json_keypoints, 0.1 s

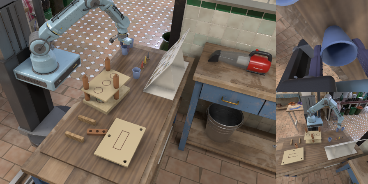R 399 433 63, 0 0 -100, 95 -31 0, 50. Base. Camera 1038 -972 1049, -25 69 -68, 93 37 4
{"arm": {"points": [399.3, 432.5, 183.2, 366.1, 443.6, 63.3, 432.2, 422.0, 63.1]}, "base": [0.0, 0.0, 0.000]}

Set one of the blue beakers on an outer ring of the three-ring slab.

{"arm": {"points": [402.7, 427.6, 200.2, 373.4, 438.2, 80.3, 431.6, 417.5, 80.2]}, "base": [0.0, -0.2, 0.000]}
